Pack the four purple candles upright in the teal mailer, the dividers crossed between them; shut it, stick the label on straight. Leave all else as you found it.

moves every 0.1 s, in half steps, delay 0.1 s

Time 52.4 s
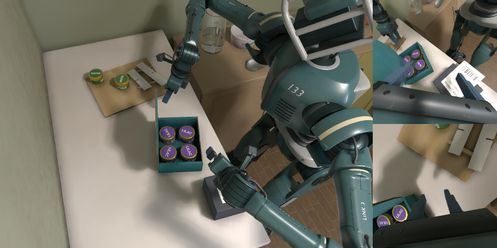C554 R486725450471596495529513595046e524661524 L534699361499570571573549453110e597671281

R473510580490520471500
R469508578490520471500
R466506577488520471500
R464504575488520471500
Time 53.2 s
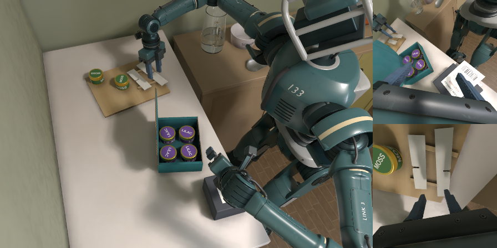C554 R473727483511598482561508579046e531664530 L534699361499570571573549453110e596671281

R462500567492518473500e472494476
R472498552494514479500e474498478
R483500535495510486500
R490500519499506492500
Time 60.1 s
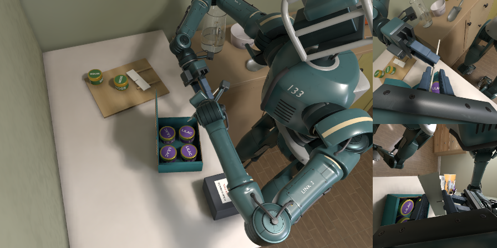C554 R524700421545548425539414468035e530663530 L522696415504567574572549451020e550672307

L500504506
L500502502
L500500500
L500500498500500500480
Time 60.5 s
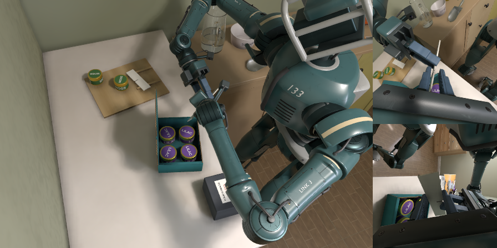C554 R524700421545548425539414468035e530663530 L522696416504567574572549452020e549672307

hold
L500500500
hold
hold
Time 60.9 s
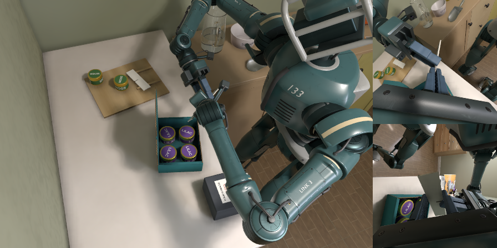C554 R524701421545548425539414468035e530663530 L522696416504567574572550452003e549672307

hold
R498500500498500500511
hold
hold
hold
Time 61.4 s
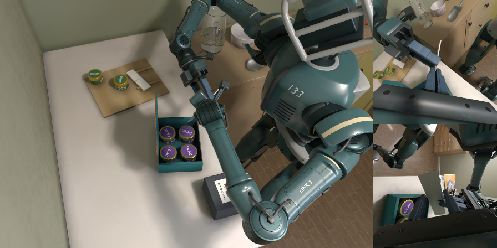C554 R524701421545548425539413469046e530663530 L522697416504567574572549451002e549672307

R498496506
R491490513
R480484524500498502500 L496504498498496498500
R469482536500496506500 L491512491497490494500
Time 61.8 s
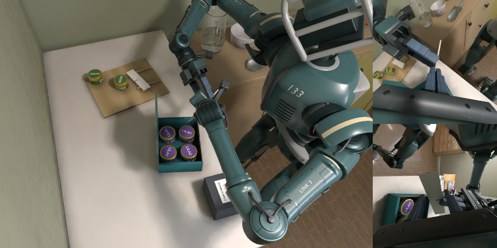C554 R523699423545548424539413469046e532663531 L522697416504567574572549452002e549672307

R462492545499490510500 L481520482495484488500
R456506547501482518500 L474530476494476481500
R452518546500476522500 L468536473492472479500
R450524546498472524500e483492487 L466536473490470479500
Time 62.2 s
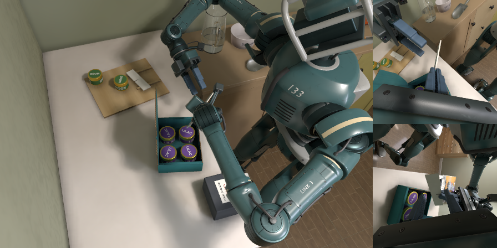C554 R514698432547552429550418473046e532663531 L518702412501570572583539461002e551673306

R450526548498472526500 L462534473490470479500e500488498
R448524548498472528500 L462532475490470479500e498490502
R448526548500472528500 L462532477490470479500e493494507
R448528548500472526500 L462534477490470477500
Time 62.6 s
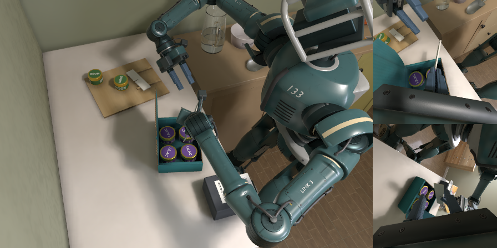C554 R503704442550560438569429487046e529661528 L510709406497575566595523478002e550671306

R448526548500472526500 L460532477490470477500
R448524546498472526500 L460530477490470479500
R448526546498472526500 L468528479491474483500
R446528548500474528500 L477520484493482487500
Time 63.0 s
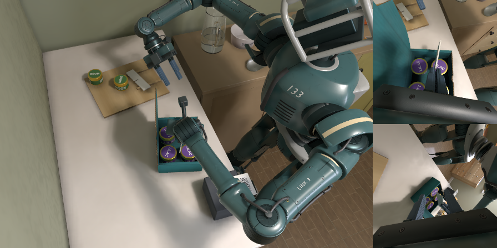C554 R492709453550569448582443504046e525662525 L502716401496580560600506499002e548671308

R446526548500474528500 L487512491497490492500
R448526548498472526500 L492506495498494496500
R446526546498472526500 L496504498498496498500
R446526548500472528500e485498485
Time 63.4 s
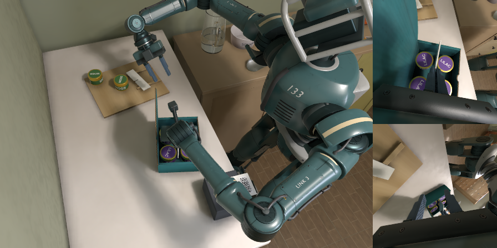C554 R481715463546578457589460522046e521663521 L499718400496582558600500506002e548671309

R446526548500472528500e487494485
R444524548498472528500
R444526546498472526500
R444524546500472526500
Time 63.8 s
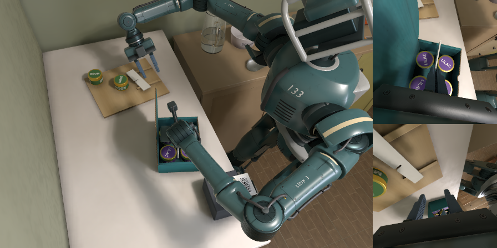C554 R469720473538585464589478541046e518663518 L499718400496582557600500506002e548671309

R444524546500472528500
R444524548500474528500
R453522540498478524500
R465516529499484518500
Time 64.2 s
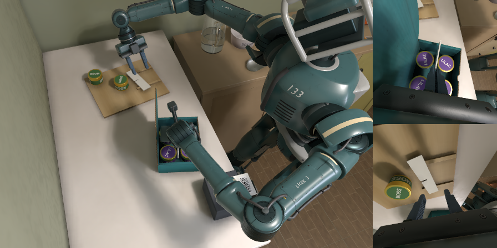C554 R458725483528591470581494558046e515665514 L499718400496582557600500506002e548671309

R479510516499488510500
R487504509501494506500
R494502503502498504500
R498500502
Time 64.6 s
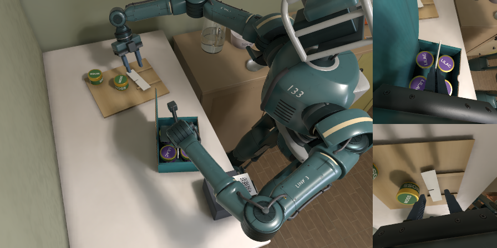C554 R454727487524593472577500564046e514666513 L499718400496582557600500506002e548671309

hold
hold
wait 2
R500510498 L504516496500498500500
R500520496 L508534495
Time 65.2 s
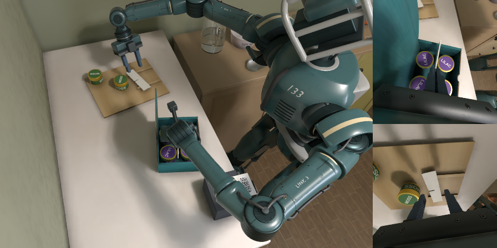C554 R454728487523593472577500564046e514666513 L499719399496582557600500507002e548671309

R501532492 L506550497
R499538492e493512491 L502554498500498500500
R499540494e495510492 L500550500
R500534496e495512494 L500538500
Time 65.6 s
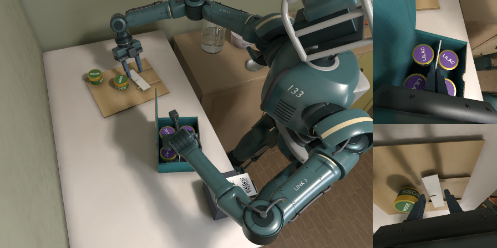C554 R453735485523593472577500564046e513668512 L500730399495582557600500508002e549676309

R500524498e496512496 L500524500
R500516500e500506498 L500512500
Re496500498
L500506500
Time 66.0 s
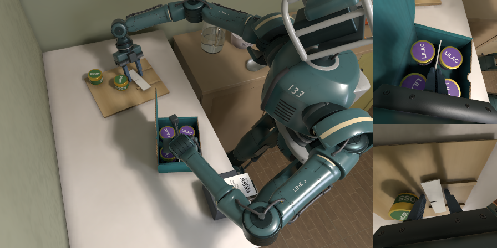C554 R454739485523593472577500564046e513670511 L500732399495581558600500508002e549678309

hold
hold
R500502500498500500484 L500506500496500500510
L500506500496500500507
R498502500
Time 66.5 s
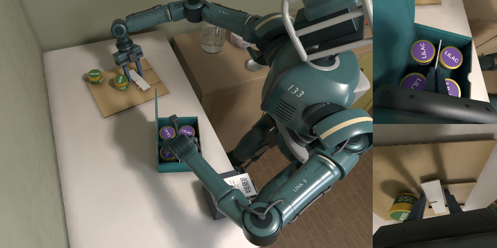C554 R454739485523593472577500564037e513670511 L500733399495582557600500508012e549678309

L500500500500500500500
hold
hold
R498502500500500500490
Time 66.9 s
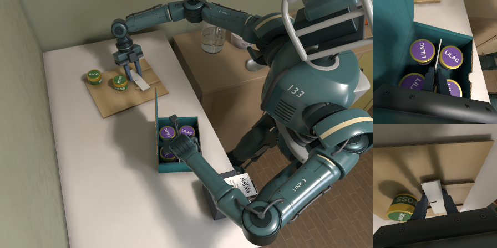C554 R454739485523593472577500564036e513670511 L500733399495582557600500508009e549678309

hold
hold
hold
hold
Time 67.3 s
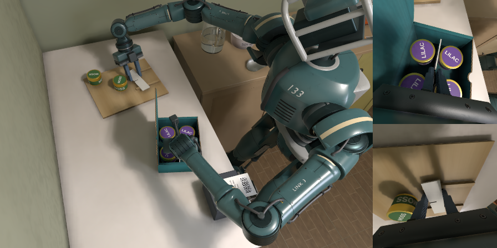C554 R453739485523593472577500564035e513670511 L500733399495582557600500508009e549678309

hold
R500486500 L500486500
R502468498 L500470500
R506448495500502498500 L502450498500502500500
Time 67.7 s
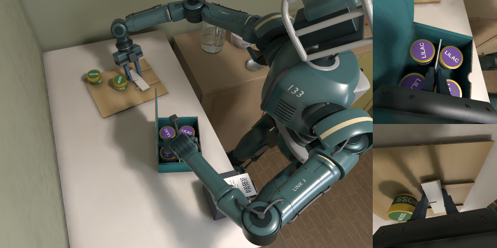C554 R453737485523593472577500564035e513669512 L500731399495582557600500508009e549677309

R517442489500506494500 L506438497500506502500
R532452475501512486500 L517434491503512508500
R547466462502520478500 L529438486505518514500
R556474452500526474500 L544444484504522518500
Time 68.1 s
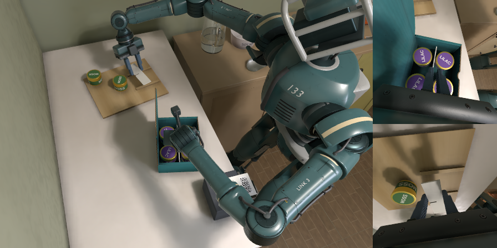C554 R458727481527592471581495558035e516665515 L503719398495581559600504502009e552671305

R560476451500528474500e515486517 L554446482504526520511
R562478451500526474500 L559446487504530522500e537480465
R560478449500526472500 L559446491504530520500
R560478449500528472500 L556448501504530520500
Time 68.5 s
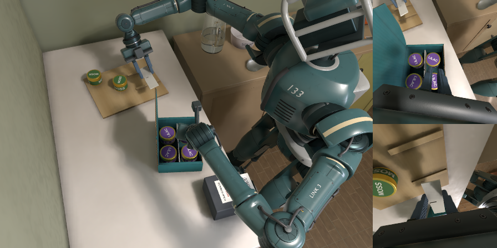C554 R471722470537586465588479541035e519663519 L514707394495578562596520483020e559667297

R560478449500528472500 L551450510506530521500
R558476449500528474500 L540452527508530521500
R558476449502526474500 L525456542508530521500
R558478449500526472500 L505466559508530521500
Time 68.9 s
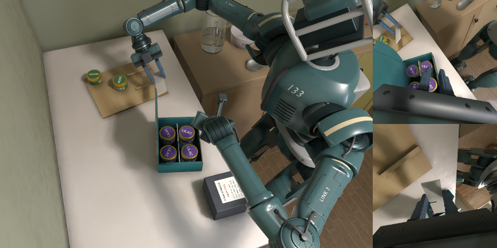C554 R483717459545578457589461522035e522663522 L524696398496575566586536464020e560666297

R558478449500528472500 L491476565508528521500
R556478448500528474500 L488488551507520515500
R558476449500528474500 L491494531505512508500
R558476449500528472500e517494513 L495498516503508506500
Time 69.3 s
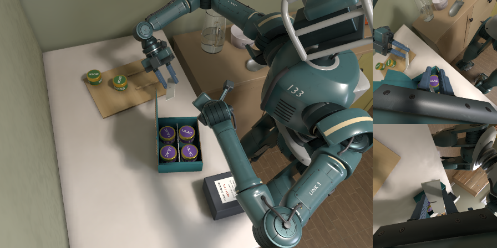C554 R496712448549569447583444505035e526664526 L523692409499571570573548452020e553667304

R556478448502526472500 L497500510e494496505
R554478448502526474500
R556476448500528474500
R556478448500528474500
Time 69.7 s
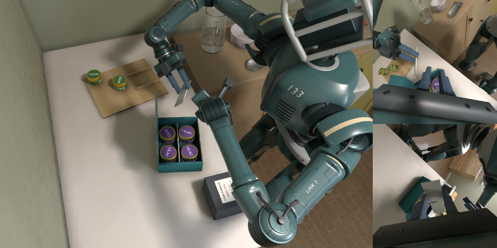C554 R508707437551560438570429488035e528662528 L522692411500570571571550451020e552667304

R556478448500528474500
R556478448500526472500
R552478452500526474500
R539482463502520480500
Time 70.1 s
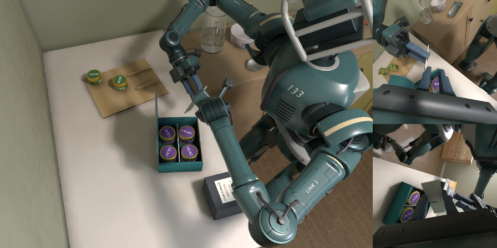C554 R520702426548551428551418476035e531663530 L522692411500570571571550451020e552667304

R526488476501514488500
R515494485501508492500
R509498491
hold
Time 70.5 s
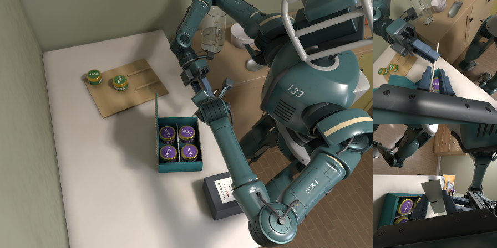C554 R525700421545547424541414471035e531663530 L522692411500570571571550451020e552667304

R500500500498500500500
hold
hold
hold
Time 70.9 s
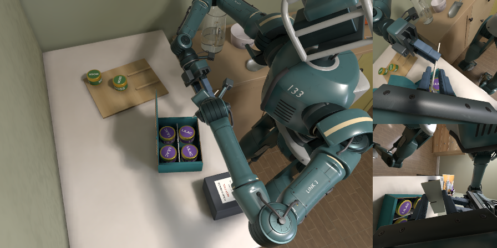C554 R525700421545546424541413471035e531663530 L522692411500570571571550451020e552667304

L503504506500502498500
L509508513500504496500
L509514517
L503518518
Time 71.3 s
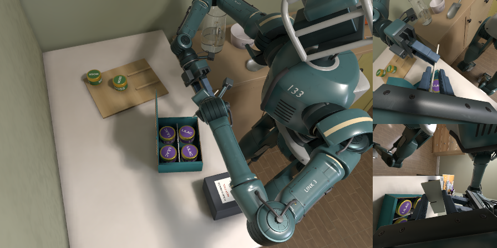C554 R525700421545547424541413471035e531663530 L523693413502570571571549450020e551667306

L501516514
L499510510
L500504506
L500502502
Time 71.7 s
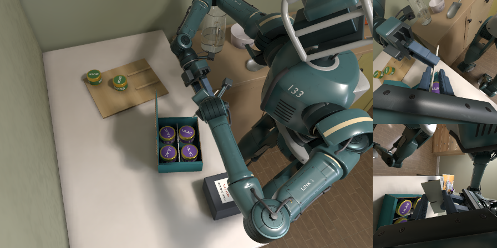C554 R525700421545547424541413471035e531663530 L523696416502570571571549450020e549668307

hold
L500500500500500500480
hold
hold
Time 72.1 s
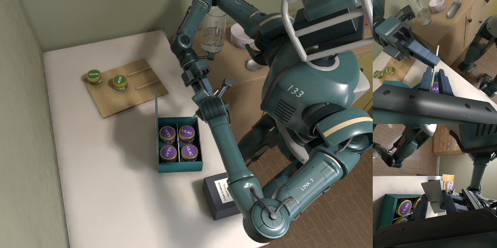C554 R525700421545547424541413471035e531663530 L523696416502570571571549450008e549668307

hold
hold
hold
R500500500502500500511
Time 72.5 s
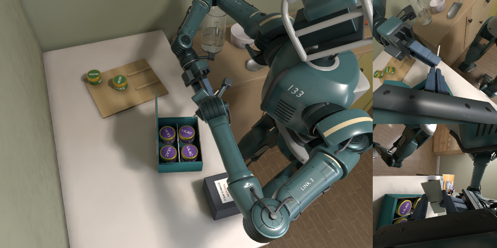C554 R525700420545547424541414471035e531663530 L523696416502570571571549450002e549668307

hold
R500500500
hold
R496496506
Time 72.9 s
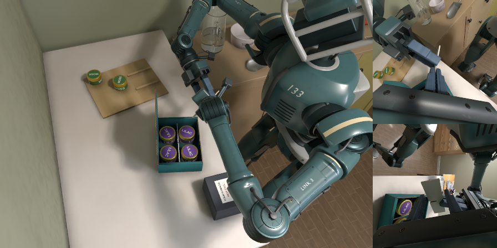C554 R525700420545547424541414471046e531663530 L524696416502570571571549449002e549668307

R491490513
R478482524500498502500 L500500500500496500500
R467478533500496504500 L502500500500490496500
R453476532499492512500 L504502500502480494500
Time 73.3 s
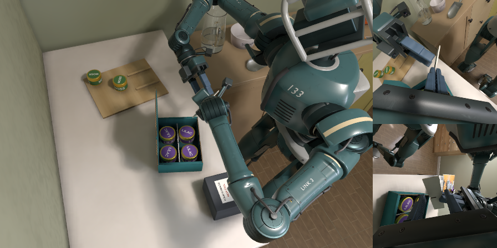C554 R521697425545548425543414471046e533663532 L524696416500570571573548452002e549668307

R444480525500488522500 L504506500505472492500
R436484517500484530500e477484482 L502508498505466490500
R431488514499482534500e474478478 L500510496505464490500
R429488514499482534480 L500512498505464490500
